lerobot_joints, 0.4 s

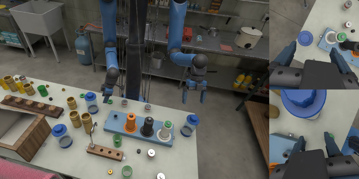R joints -3 -11 106 -18 -93 86, 372 -270 118, 3 -30 -95, -99 -10 0, 54. L joints 3 14 108 2 -97 -5, 584 235 294, 42 -2 -91, -4 -100 0, 94. Torso joints 841. Base. Camera 1099 -192 925, -70 12 -70, 12 99 6
{"right_j1.pos": -2.7, "right_j2.pos": -11.3, "right_j3.pos": 106.1, "right_j4.pos": -17.5, "right_j5.pos": -93.5, "right_j6.pos": 85.7, "right_grip.pos": 57, "left_j1.pos": 3.3, "left_j2.pos": 13.8, "left_j3.pos": 108.1, "left_j4.pos": 2.3, "left_j5.pos": -97.3, "left_j6.pos": -4.9, "left_grip.pos": 100, "t1.pos": 840.5, "forward.pos": 0.0, "left.pos": 0.0, "turn_left.pos": 0.0}

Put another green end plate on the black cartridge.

{"right_j1.pos": -1.5, "right_j2.pos": -14.3, "right_j3.pos": 108.4, "right_j4.pos": -14.5, "right_j5.pos": -90.3, "right_j6.pos": 74.5, "right_grip.pos": 64, "left_j1.pos": 3.3, "left_j2.pos": 13.7, "left_j3.pos": 108.2, "left_j4.pos": 2.4, "left_j5.pos": -97.4, "left_j6.pos": -4.9, "left_grip.pos": 100, "t1.pos": 840.5, "forward.pos": 0.0, "left.pos": 0.0, "turn_left.pos": 0.1}
